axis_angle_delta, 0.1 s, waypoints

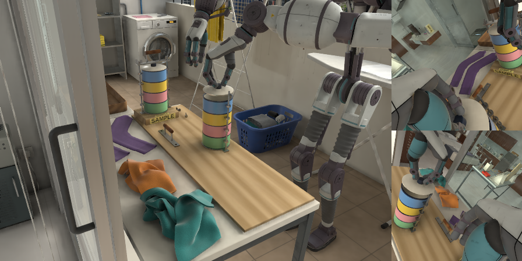R 669 -237 282, 0 1 -100, 87 50 0, 41, tips 21 28 153, 34 88 155, 9 89 154. L 720 4 266, 0 0 -100, -90 43 0, 12, tips 22 -41 153, 34 -74 155, 9 -73 154. Base. Camera 1352 904 621, -46 -77 -45, -86 51 1

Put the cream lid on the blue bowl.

right position: 0.0 -0.1 0.1; rotation: 0.41 -0.91 -0.04 0.1; gripper: 4.0; thumb: 0.0 0.1 0.0; index: 0.0 0.1 0.0; middle: 0.0 0.0 0.0
left position: 0.1 0.0 -0.8; rotation: -0.50 -0.75 -0.44 0.5; gripper: 0.1; thumb: 0.2 -1.7 -0.5; index: -0.1 1.0 -0.3; middle: 0.0 0.7 -0.3
base: 0.1 0.0 0.0
